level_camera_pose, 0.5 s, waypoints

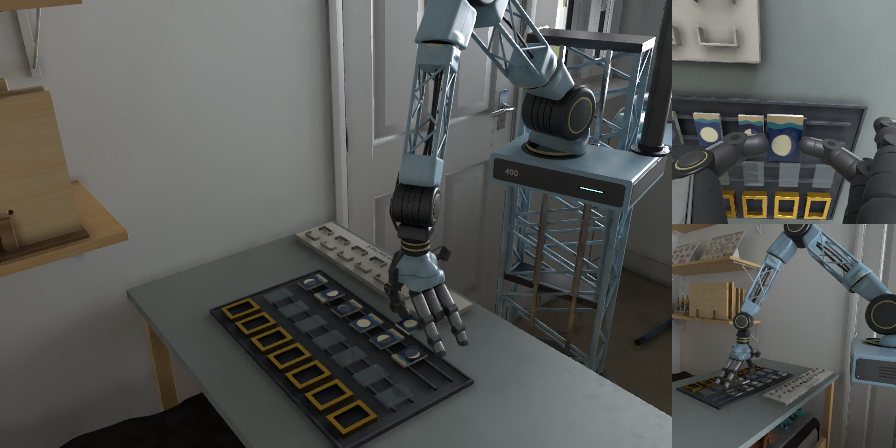R 140 800 1156, 0 100 -2, 57 -1 -82, 36, tips 0 -31 158, 30 117 163, 0 28 160, -30 116 165. Base. Camera 882, -1 43 90, 100 3 0
R535700539500600498557499418036t500500500i500500500m500500500r500500500 B500500500

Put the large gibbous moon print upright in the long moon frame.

R523699574500600496557496418033t500501500i500499502m500498499r500504497
